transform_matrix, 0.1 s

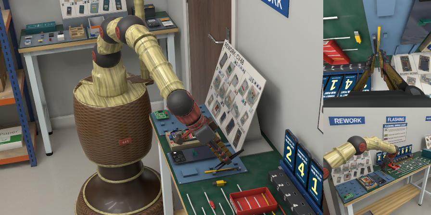R 829 199 865, 7 52 -85, -99 17 2, 13. Base. Camera 2009 -394 1782, -84 27 -48, 34 94 -7
matrix: -0.156 -0.985 0.070 0.829 -0.835 0.169 0.524 0.199 -0.528 0.024 -0.849 0.865; gripper: 0.013
base: 0.000 0.000 0.000

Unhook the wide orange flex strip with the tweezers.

matrix: -0.154 -0.985 0.073 0.799 -0.832 0.169 0.529 0.198 -0.533 0.021 -0.846 0.879; gripper: 0.012
